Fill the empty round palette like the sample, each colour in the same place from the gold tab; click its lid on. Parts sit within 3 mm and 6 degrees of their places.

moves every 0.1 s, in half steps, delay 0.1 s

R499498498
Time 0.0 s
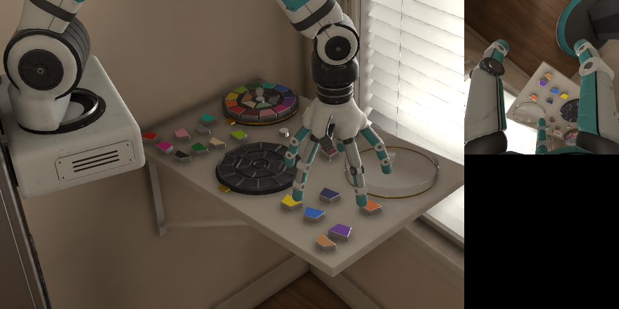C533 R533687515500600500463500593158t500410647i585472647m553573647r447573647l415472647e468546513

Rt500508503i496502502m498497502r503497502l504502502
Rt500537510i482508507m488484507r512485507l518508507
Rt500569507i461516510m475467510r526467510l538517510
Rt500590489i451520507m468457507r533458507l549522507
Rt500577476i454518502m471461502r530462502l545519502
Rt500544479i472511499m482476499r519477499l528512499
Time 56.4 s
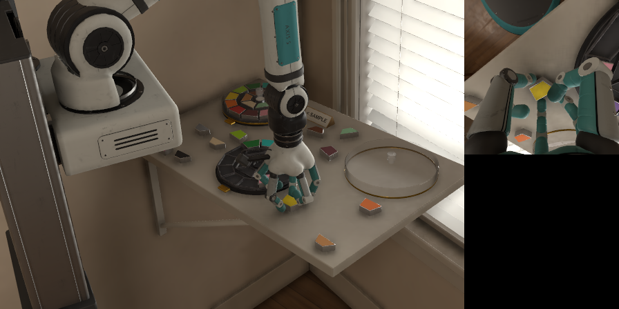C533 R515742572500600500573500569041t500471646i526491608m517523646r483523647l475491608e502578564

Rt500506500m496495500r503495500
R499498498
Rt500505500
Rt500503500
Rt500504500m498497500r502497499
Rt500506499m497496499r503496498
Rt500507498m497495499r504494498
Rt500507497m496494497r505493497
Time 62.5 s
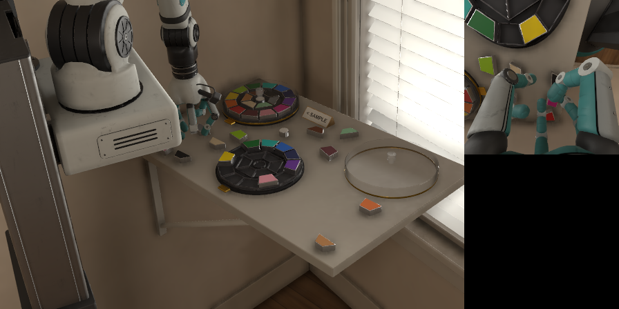C533 R458728633501600499401501514041t500472646i526491608m517523647r483523647l475491608e452570597

R415502557501484502500
R428508548501486502500
R446512535501490502500
R464516522501494502500
R484512509
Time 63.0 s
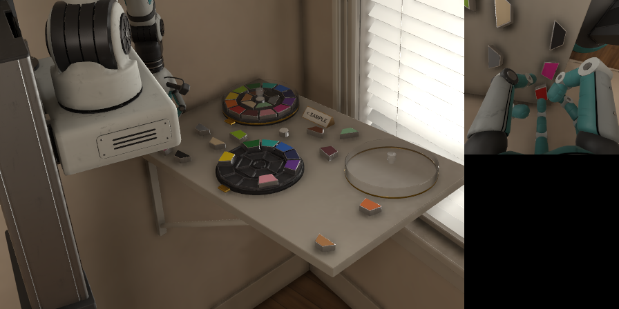C533 R438730646500600500400500501041t500472646i526491608m517523647r483523647l475491608e438575602

R496504501
hold
hold
Rt500509501m497497500r495506500
Rr494509502
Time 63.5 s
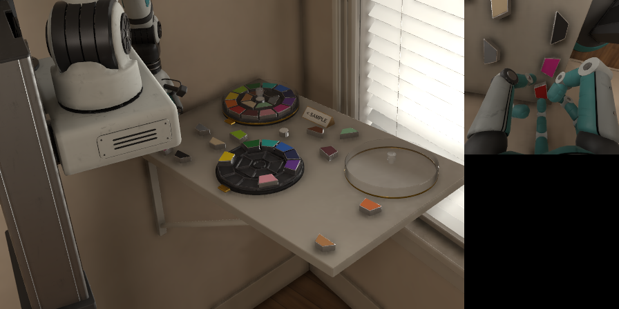C533 R437731647500600500400500501041t500472646i526491608m517523647r483523647l475491608e436577603

Rt500510500r493509502
Rr493509502
Rr494508501
Rr494508500
Rr495508500
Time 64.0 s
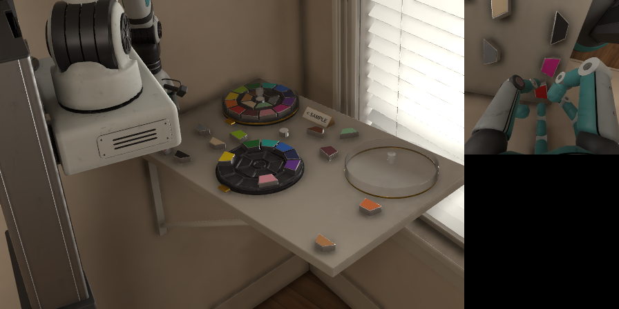C533 R437731647500600500400500501041t500483647i526491608m514520647r473536649l475491608e436577603

Rr495508499
Rr495508499
Rr494508499
Rr494508499
Rr495506499
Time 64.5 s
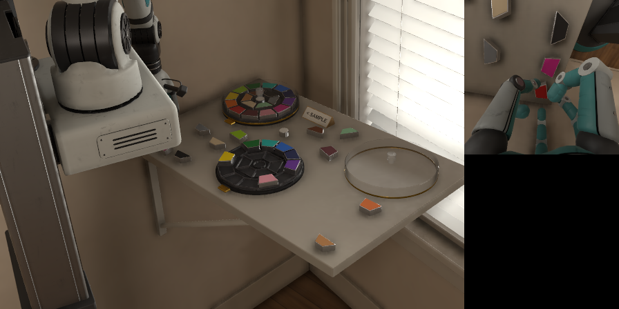C533 R437731647500600500400500501050t500483647i526491608m514520647r466548648l475491608e436577603

R500500497r497504499
R500510497
R500520497
R499530498
R500534500
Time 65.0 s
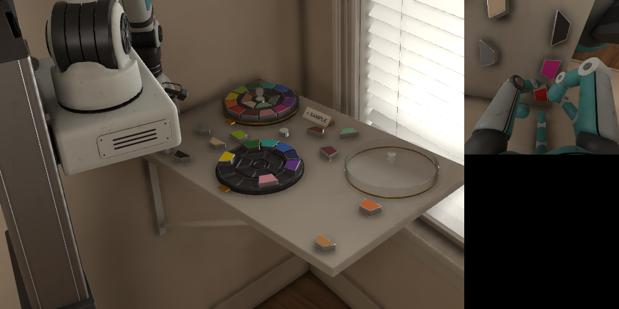C533 R437735647500600500400500501055t500483647i526491608m514520647r462553647l475491608e437578604

R500530500
R500524497
R500514497
hold
hold
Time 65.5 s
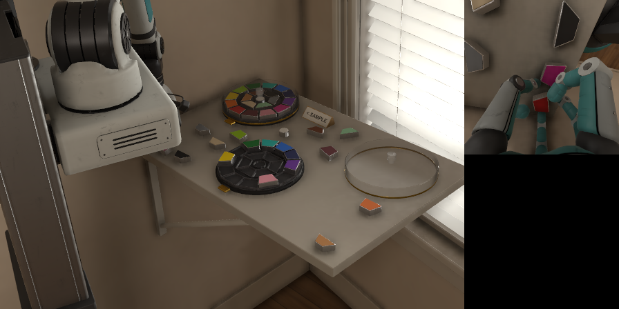C533 R437741647500600500400500501055t500483647i526491608m514520647r462553647l475491608e437585607

hold
Rr508488500
Rr508489500
Rr508489500
Rr507491500
Rr506492500
Rr506492500
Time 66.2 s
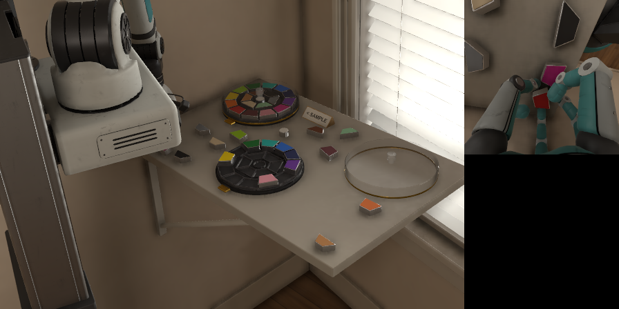C533 R437741647500600500400500501045t500483647i526491608m514520647r470541647l475491608e437585607

Rr505493500
hold
hold
hold
Rt500506500m497495500
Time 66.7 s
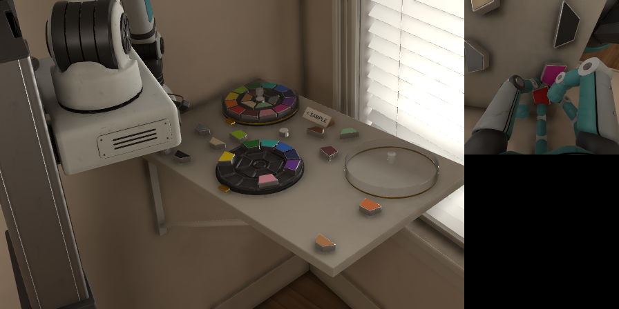C533 R437741647500600500400500501037t500483647i526491608m514520647r477532647l475491608e437585607

hold
Rt500505500
Rt500506499m496495499r500500499
Rt500508498m495493498
Rt500510496m494493497r501499498
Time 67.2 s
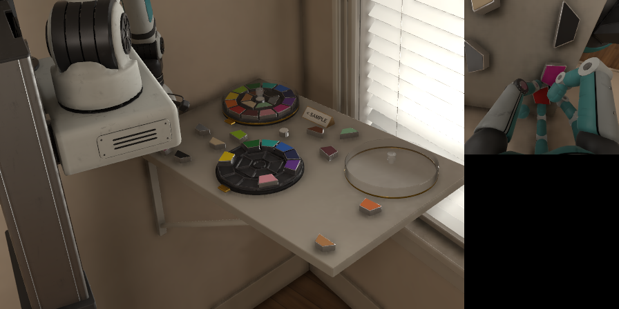C533 R437741647500600500400500501032t500488648i526491608m513517648r477532647l475491608e437585607

Rt500510495m493491496r502498498
Rt500508494m493490494r503496498
Rt500507493r505494498
hold
hold
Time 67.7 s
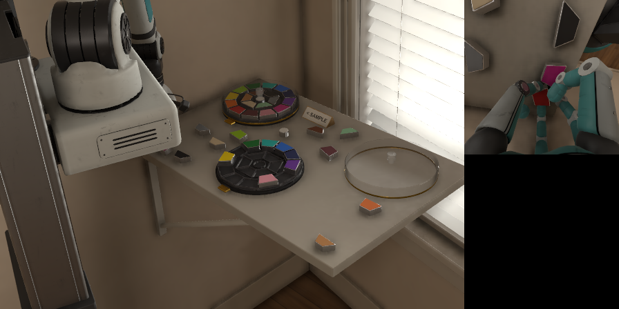C533 R437741647500600500400500501030t500491646i526491608m511515648r476533646l475491608e437585607

R500476497
R502456496
R511448487
R520454473
R536468458500504500500
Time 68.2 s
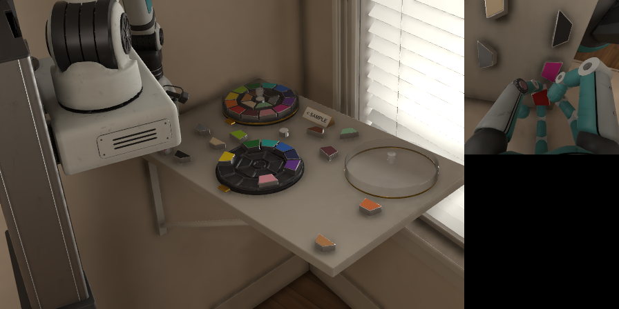C533 R438734646500600500400500501030t500490645i526491608m511514647r476533646l475491608e437578604

R552482442500506500500
R565490430500508500500
R572496422499510498500
R574498418499512498500
R573498417500514500500
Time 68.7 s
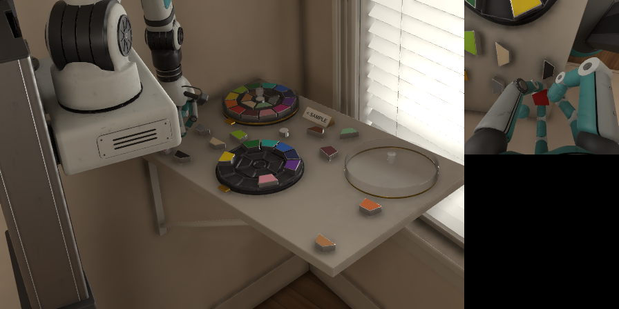C533 R451730633500600500400500506030t500490645i526491608m511514647r476533646l475491608e447570598

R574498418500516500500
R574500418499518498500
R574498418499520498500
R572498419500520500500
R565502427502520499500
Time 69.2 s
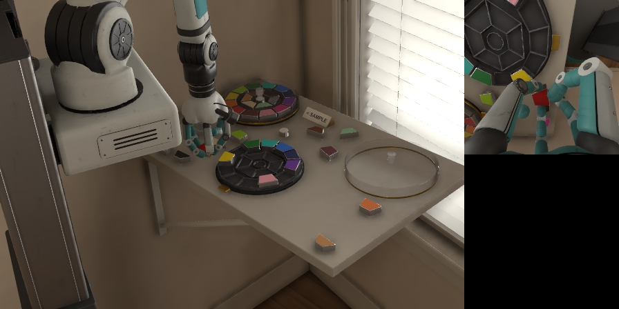C533 R471730611500600500402500520030t500490645i526491608m511514647r476533646l475491608e465567590

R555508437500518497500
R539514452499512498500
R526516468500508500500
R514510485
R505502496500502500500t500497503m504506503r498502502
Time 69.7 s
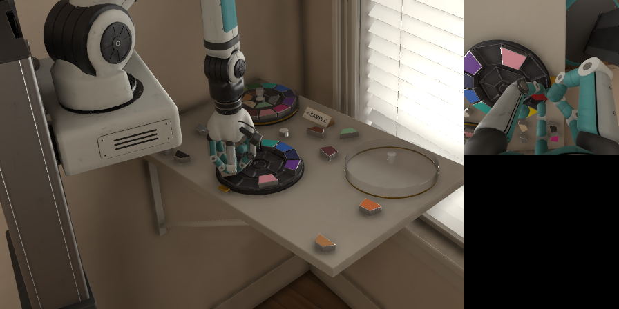C533 R486733593500600500407500536018t500496642i526491608m507509644r479529645l475491608e478569583

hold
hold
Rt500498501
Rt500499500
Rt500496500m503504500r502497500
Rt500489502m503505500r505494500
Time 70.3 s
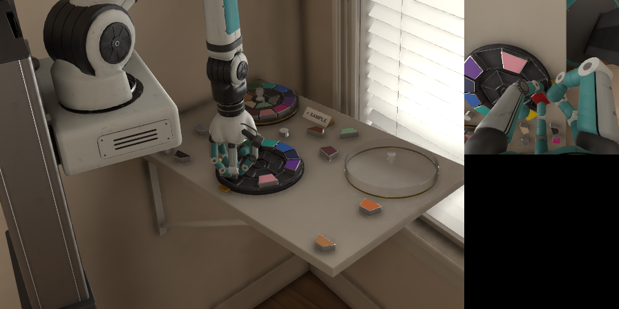C533 R487733593500600500407500536027t500492645i526491608m511514646r477531647l475491608e479569583

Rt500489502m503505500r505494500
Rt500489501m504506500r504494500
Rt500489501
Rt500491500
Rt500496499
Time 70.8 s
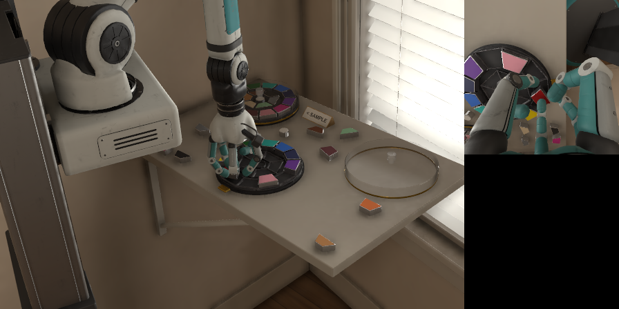C533 R487733593500600500407500536036t500477647i526491608m515521646r482524647l475491608e479569583

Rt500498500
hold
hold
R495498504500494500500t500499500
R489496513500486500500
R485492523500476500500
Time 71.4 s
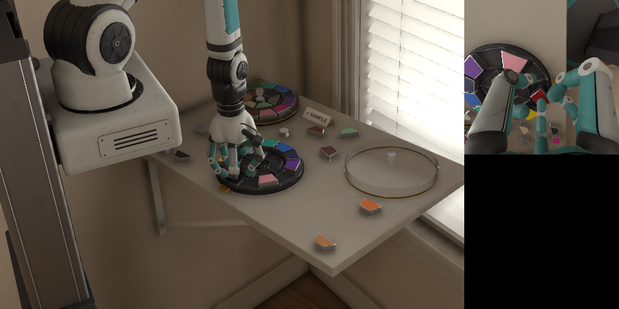C533 R486733594500600500406500535040t500472647i526491608m516523646r483523647l475491608e479569584

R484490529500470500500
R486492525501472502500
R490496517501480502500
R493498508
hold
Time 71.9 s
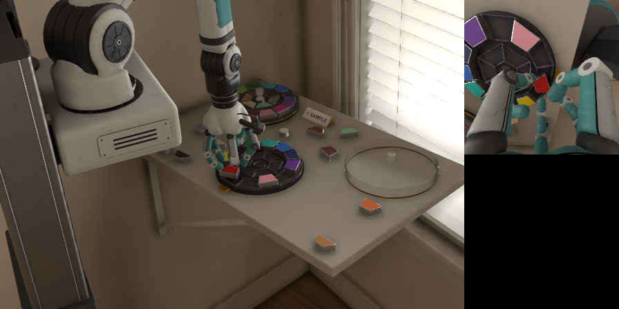C533 R483732601500600500401500513041t500471647i526491608m516523646r483523647l475491608e474569586

R499498498500500500500
hold
hold
R499508496500496500500
R499520496500492500500
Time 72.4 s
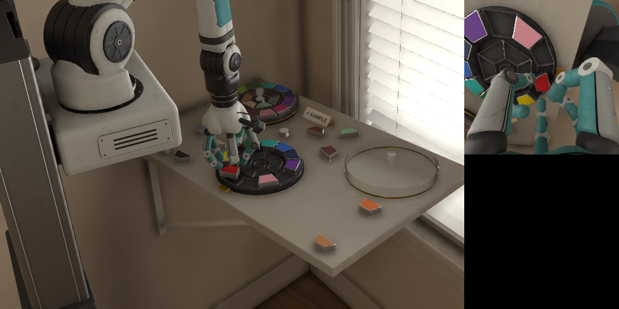C533 R483732601500600500401500512041t500471647i526491608m516523646r483523647l475491608e474569586

R499526496
R499522498
R499512498
hold
hold
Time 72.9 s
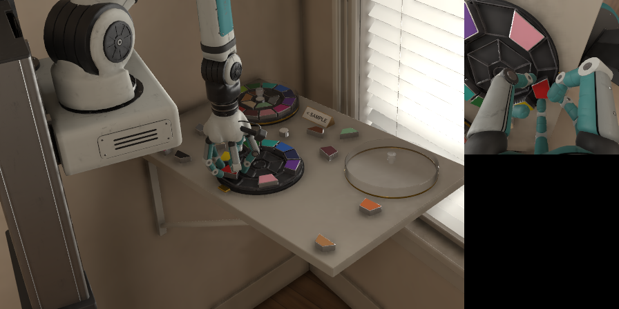C533 R483737601500600500400500508041t500471647i526491608m516523646r483523647l475491608e475574589

hold
Rt500506500m498497500r503497500
hold
Rt500505500
Rt500503500r501498499
Rt500505499m498498500r502497499
Rt500506498m498497500r503495498
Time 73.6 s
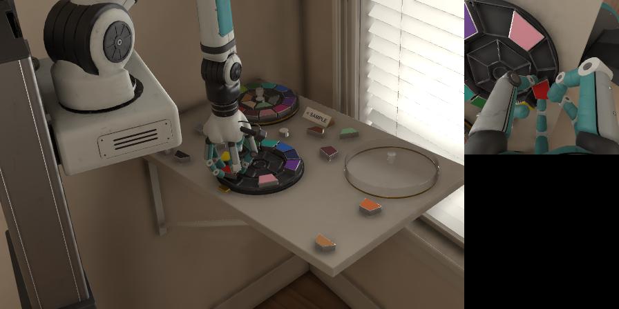C533 R483737601500600500400500509035t500476647i526491608m515521647r485521647l475491608e475574589

Rt500507497m497496500r503494498
Rm497495499r504493497
Rt500507496m496495498r505492496
Rm496496497r506491495
hold
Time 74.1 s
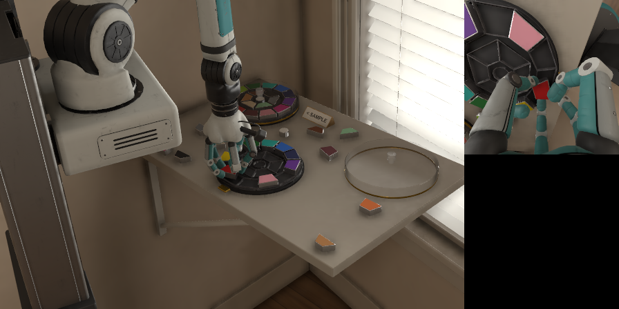C533 R483737601500600500400500509032t500478647i526491608m515519648r485521647l475491608e475574589

hold
R500478497
R500460497500502500500
R501468494502510499500
R502488489500518500500
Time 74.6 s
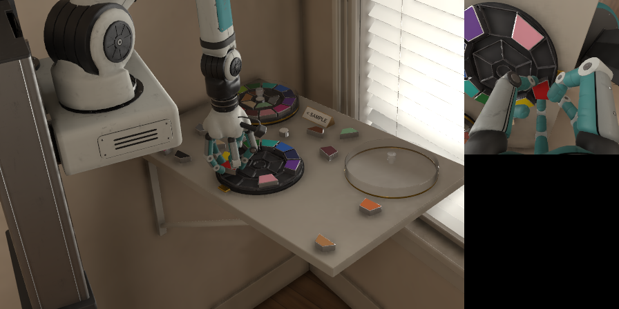C533 R483733601500600500400500509032t500477647i526491608m514519647r485520647l475491608e474570587

R507496485500530500500
R509498481500540500500
R507504482500536500500
R503510488500524500500
R500508493500512500500
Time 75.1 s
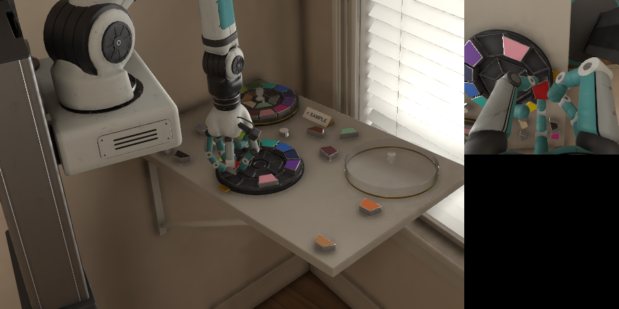C533 R484732598500600500407500536032t500477647i526491608m514519647r485520647l475491608e476569585

hold
R500498497
hold
hold
R499506498
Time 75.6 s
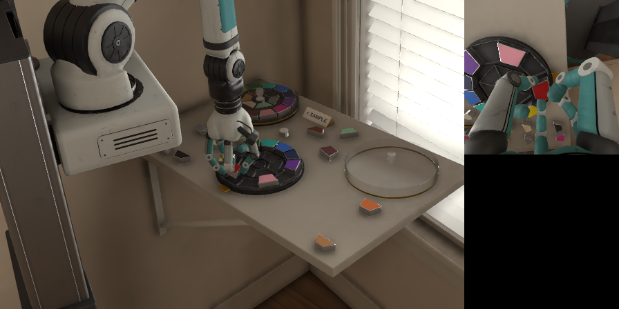C533 R485733597500600500409500541032t500477647i526491608m514519647r485520647l475491608e477570585

R499516498
R499520498
R498516497
R498508497
hold
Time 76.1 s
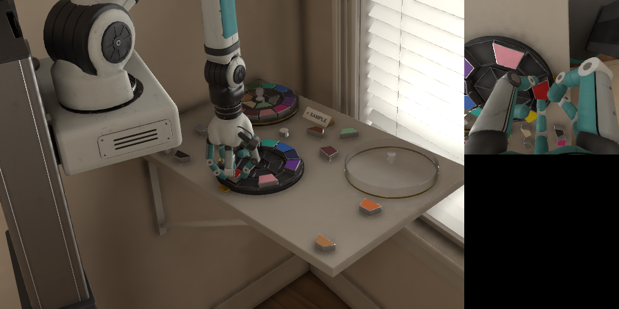C533 R485737597500600500409500541032t500477647i526491608m514519647r485520647l475491608e478573587

hold
hold
Rt500490500m504506500r496506500
Rt500492498m504505499r496505499
Rt500492497
Rt500497500r498503500
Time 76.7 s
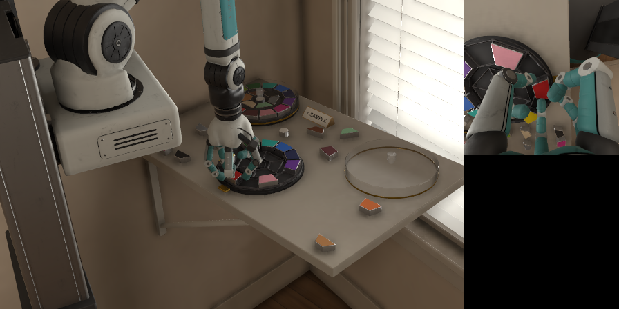C533 R485738597500600500409500541043t500470645i526491608m517523646r482524646l475491608e478574587

Rt500501502m500500501r500501501
Rt500503502m499499501r501500501
hold
hold
hold
R500476497
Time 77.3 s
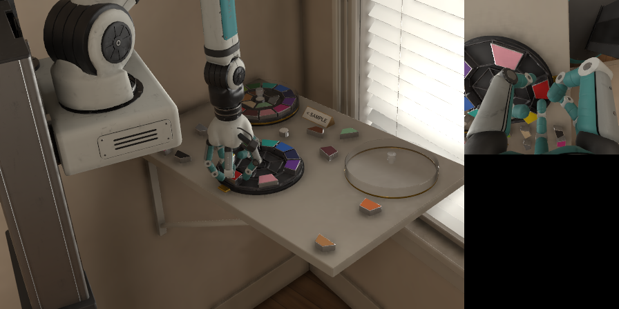C533 R485738597500600500409500541043t500471646i526491608m517523647r482525647l475491608e478574587

R497458500
R488466507500492500500
R476486518500482500500
R459496535500470500500
R444498552500458500500
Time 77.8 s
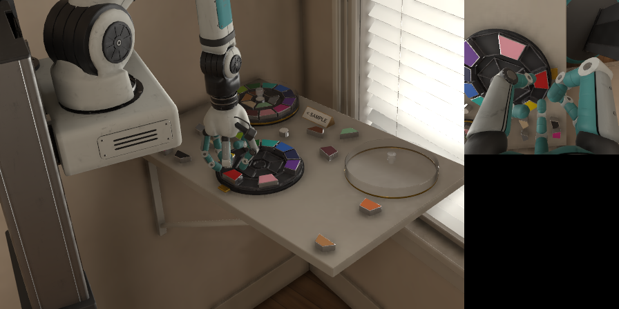C533 R482732599500600500406500535042t500471646i526491608m517523647r482525647l475491608e474568586

R430498564500450500500
R422498570501446502500
R419498569501446502500
R421498571503446500500
R420498574501448502500
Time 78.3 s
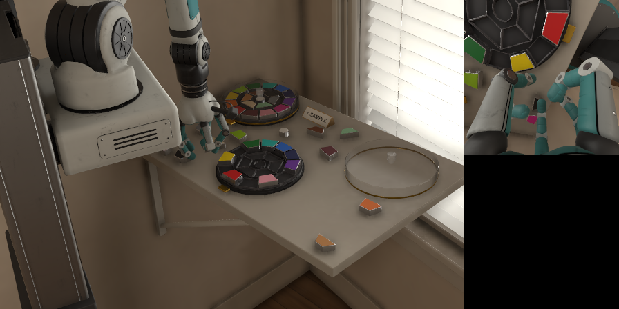C533 R464732617500600500401500490042t500471646i526491608m517523647r482525647l475491608e457569595

R421498571500450500500
R427502563500456500500
R439506555501464502500
R455512540501474502500
R472518523501484502500
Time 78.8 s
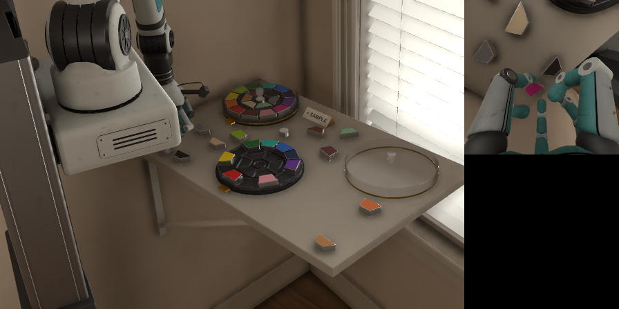C533 R444732635500600500414500449042t500471646i526491608m517523647r482525647l475491608e441574601

R487512509501492502500
hold
R500498500
hold
R500500497
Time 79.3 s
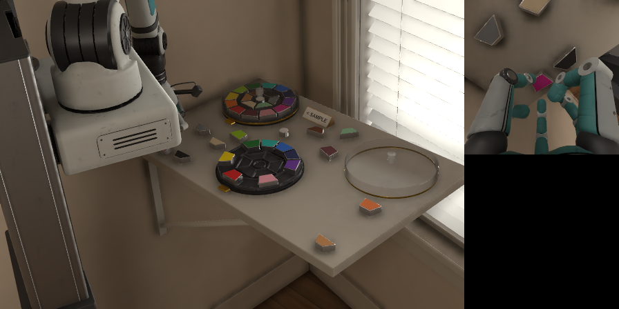C533 R440735639500600500419500442042t500471646i526491608m517523647r482525647l475491608e439577603

R500512497
R500526500502500499500
R500530500
R500524497
R500512497
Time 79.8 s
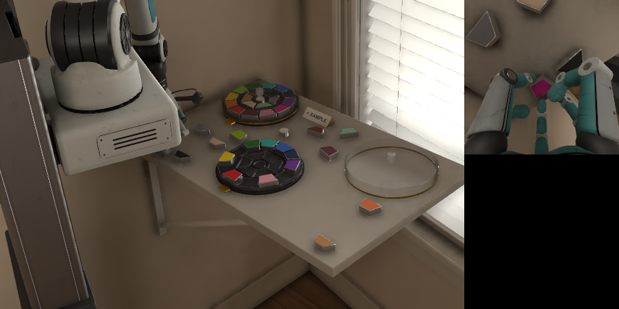C533 R440740639500600500419500442042t500471646i526491608m517523647r482525647l475491608e439581605

R500502497
hold
hold
Rt500506500m496495500r504494500
hold
Rr504494500
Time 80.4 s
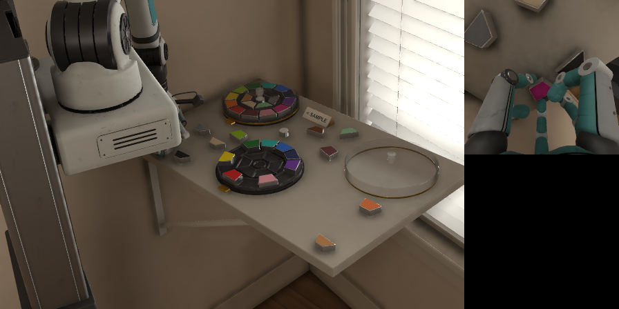C533 R440742639500600500419500442037t500474646i526491608m516521647r484523647l475491608e439582606

Rt500503500
Rt500504500m497497498r502497499
Rt500505500m497496497r503495498
Rt500506499m496495497r504494497
Rt500507497m496494497r505493497
Rt500508496m497494497r505492496
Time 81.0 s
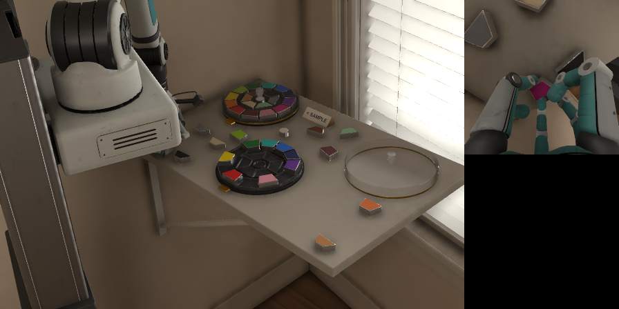C533 R440741639500600501419500442030t500477648i526491608m513519646r486519647l475491608e439582606

Rt500508494
hold
hold
R499476498
R500456497500502500500
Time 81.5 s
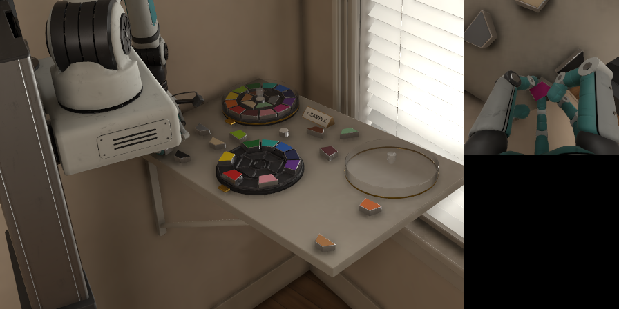C533 R440742639500600500419500442029t500477646i526491608m513518646r487518647l475491608e439582606

R508450494500512500500
R516456488500528500500
R527466483500550500500
R539478476500568500500
R549490469500584500500
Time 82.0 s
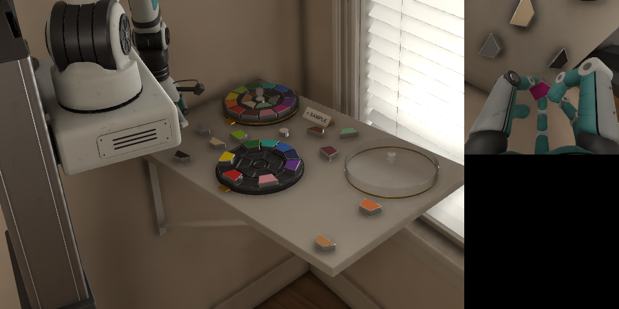C533 R443731638500600501411500455028t500477646i526491608m512518646r489518646l475491608e441573600

R552496466500594500500
R554500465500600500500
R554500465500600500500
R554498465500600500500
R554498465500600500500
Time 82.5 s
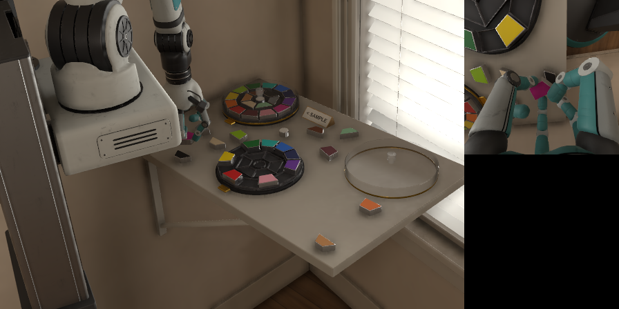C533 R458730629500600501411500545028t500477646i526491608m512518646r489518646l475491608e451570597

R554498465500600500500
R554498465500600500500
R554498465500602500500
R554498465499602498500
R554498465499602498500
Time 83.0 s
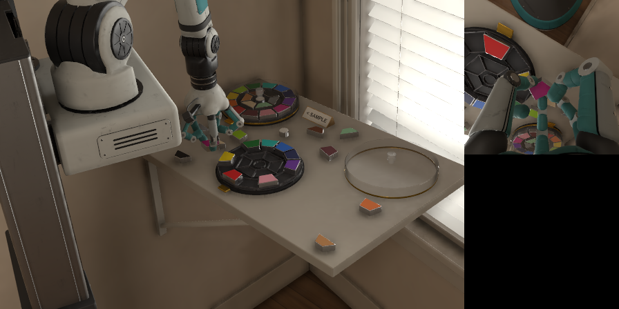C533 R473730620500600500485500599028t500477646i526491608m512518646r489518646l475491608e462569593

R554498465500602500500
R554498465500602500500
R554498465500602500500
R554498465500602500500
R554498465499600498500
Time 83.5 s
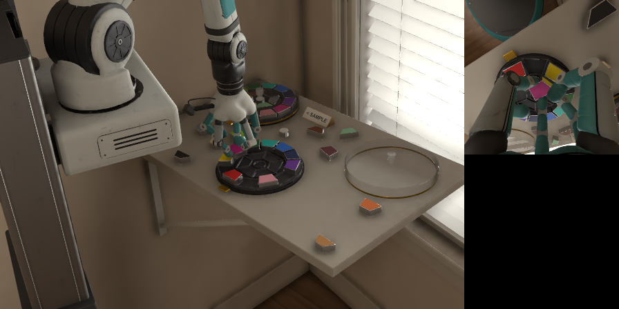C533 R488730611500600500572500569028t500477646i526491608m512518646r489518646l475491608e473569587

R554498465499600498500
R552498466500602500500
R553498464500602500500
R553498464499600498500
R549502469500590497500
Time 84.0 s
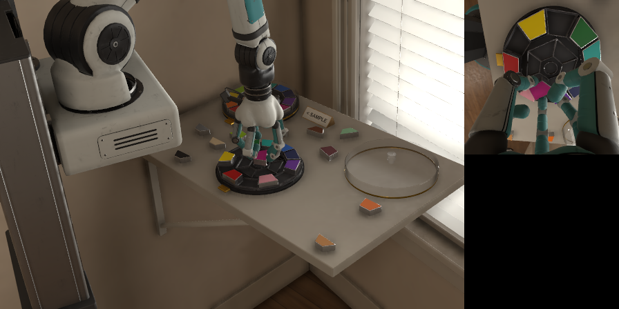C533 R502730601499600500598501481028t500477646i526491608m512518646r489518646l475491608e483569580

R541506475502578499500
R529512481500558500500
R518516484499536498500
R508512491499518498500
hold
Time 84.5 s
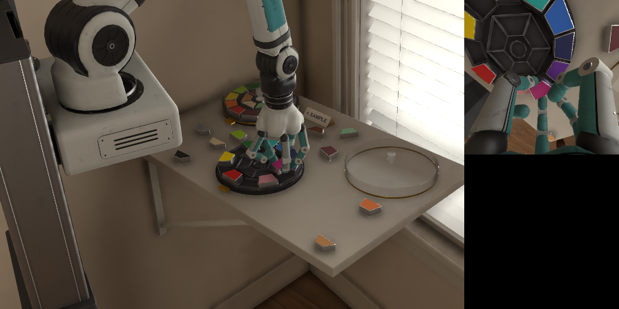C533 R512733595500600500568500426028t500477646i526491608m512518646r489518646l475491608e490572576

hold
R498498497
R498500497
R499508496
R499516496
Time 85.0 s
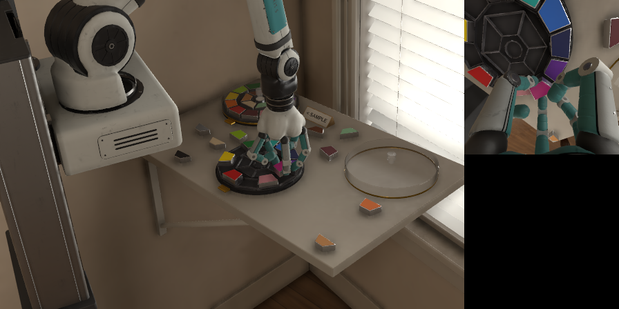C533 R513733595500600499566500425028t500477646i526491608m512518646r489518646l475491608e491573576

R499518496
R498516497
hold
R499502498
hold
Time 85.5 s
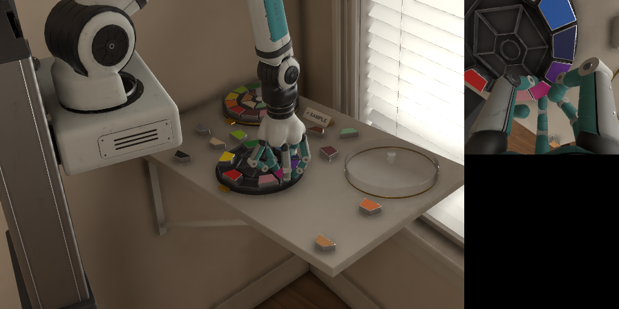C533 R513738595500600499566500425028t500477646i526491608m512518646r489518646l475491608e492577577

hold
Rt500494500m504505500r496505500
Rt500491500m504505499
Rt500489499r496505499
Rt500496500m503504500r496505500
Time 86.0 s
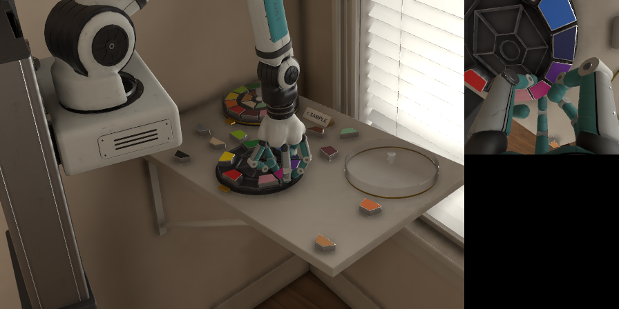C533 R513738595500600499566500425035t500472646i526491608m514521645r487521646l475491608e493577577

Rt500502501m502502501r497502501
Rt500505501m501500501r498500501
Rm501499501
hold
hold
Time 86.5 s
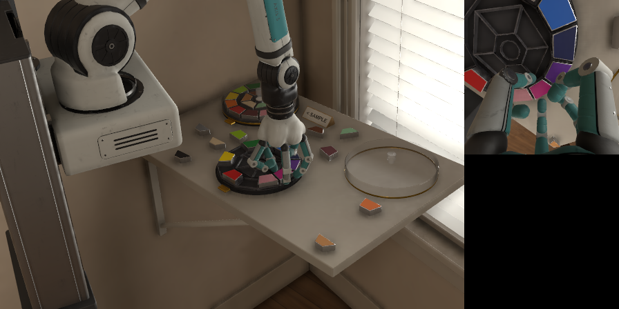C533 R513738595500600499566500425042t500471646i526491608m516524646r483524646l475491608e493577577

R499476498
R502458496503498500500
R512464489501488502500
R526484478500474500500
R550494463500452500500
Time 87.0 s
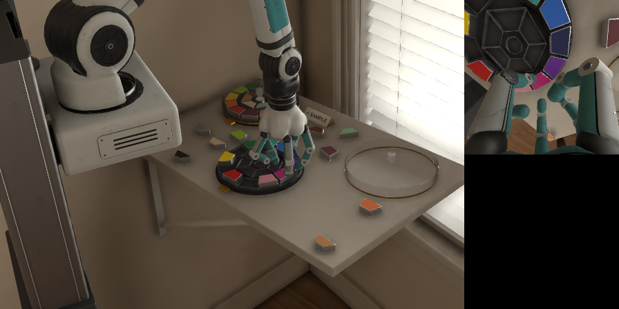C533 R514732594500600500571500429041t500472646i526491608m517523646r483523646l475491608e491572574

R568498450500434500500
R577498443500424500500
R581498441500418500500
R581498441500416500500
R579500442500416500500
